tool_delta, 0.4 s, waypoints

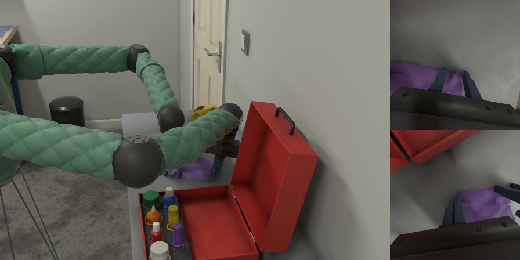R 79 792 1282, -17 98 1, -98 -17 7, 2. L -72 818 1303, 1 100 0, -97 1 25, 39. Base. Camera 831, 0 45 90, 100 -1 0

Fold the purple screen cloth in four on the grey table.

R500500500500500500503 L500495502499500500491 B500500500
